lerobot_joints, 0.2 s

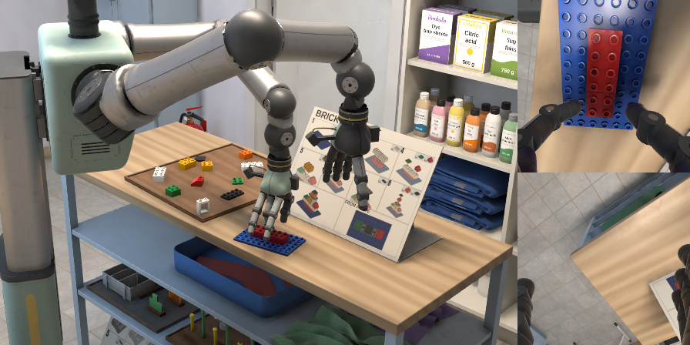R joints 132 40 -133 98 -72 28 51, 550 -303 1142, 0 0 -100, 0 100 0, 126, tips 0 -75 145, 23 74 147, 0 74 147, -23 74 147. L joints 91 10 -111 90 -68 1 32, 497 11 919, -1 -1 -100, 75 66 -2, 40, tips 0 30 144, 23 -90 139, 0 -28 146, -23 -90 138. Torso joints 823. Base. Camera -65 -1720 1835, 26 88 -39, 96 -28 1
{"right_j1.pos": 131.5, "right_j2.pos": 40.0, "right_j3.pos": -133.2, "right_j4.pos": 98.2, "right_j5.pos": -71.9, "right_j6.pos": 28.2, "right_j7.pos": 50.9, "right_grip.pos": 100, "right_thumb_x.pos": 0.0, "right_thumb_y.pos": -75.3, "right_thumb_z.pos": 145.1, "right_index_x.pos": 23.0, "right_index_y.pos": 73.6, "right_index_z.pos": 146.7, "right_middle_x.pos": 0.0, "right_middle_y.pos": 73.6, "right_middle_z.pos": 146.7, "right_ring_x.pos": -23.0, "right_ring_y.pos": 73.6, "right_ring_z.pos": 146.7, "left_j1.pos": 91.0, "left_j2.pos": 10.1, "left_j3.pos": -111.3, "left_j4.pos": 90.4, "left_j5.pos": -68.4, "left_j6.pos": 1.5, "left_j7.pos": 31.7, "left_grip.pos": 32, "left_thumb_x.pos": 0.0, "left_thumb_y.pos": 29.6, "left_thumb_z.pos": 144.2, "left_index_x.pos": 23.0, "left_index_y.pos": -90.4, "left_index_z.pos": 138.5, "left_middle_x.pos": 0.0, "left_middle_y.pos": -28.5, "left_middle_z.pos": 146.3, "left_ring_x.pos": -23.0, "left_ring_y.pos": -90.2, "left_ring_z.pos": 138.4, "t1.pos": 823.1, "forward.pos": 0.0, "left.pos": 0.0, "turn_left.pos": 0.0}

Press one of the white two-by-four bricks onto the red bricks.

{"right_j1.pos": 131.5, "right_j2.pos": 39.9, "right_j3.pos": -133.1, "right_j4.pos": 98.3, "right_j5.pos": -71.9, "right_j6.pos": 28.2, "right_j7.pos": 51.0, "right_grip.pos": 100, "right_thumb_x.pos": 0.0, "right_thumb_y.pos": -75.3, "right_thumb_z.pos": 145.1, "right_index_x.pos": 23.0, "right_index_y.pos": 73.6, "right_index_z.pos": 146.8, "right_middle_x.pos": 0.0, "right_middle_y.pos": 73.6, "right_middle_z.pos": 146.8, "right_ring_x.pos": -23.0, "right_ring_y.pos": 73.6, "right_ring_z.pos": 146.8, "left_j1.pos": 93.1, "left_j2.pos": 17.2, "left_j3.pos": -111.4, "left_j4.pos": 100.2, "left_j5.pos": -69.0, "left_j6.pos": 0.0, "left_j7.pos": 29.2, "left_grip.pos": 34, "left_thumb_x.pos": 0.0, "left_thumb_y.pos": 30.9, "left_thumb_z.pos": 145.1, "left_index_x.pos": 23.0, "left_index_y.pos": -101.4, "left_index_z.pos": 130.5, "left_middle_x.pos": 0.0, "left_middle_y.pos": -28.9, "left_middle_z.pos": 147.0, "left_ring_x.pos": -23.0, "left_ring_y.pos": -101.2, "left_ring_z.pos": 130.4, "t1.pos": 823.1, "forward.pos": 0.0, "left.pos": 0.0, "turn_left.pos": 0.0}
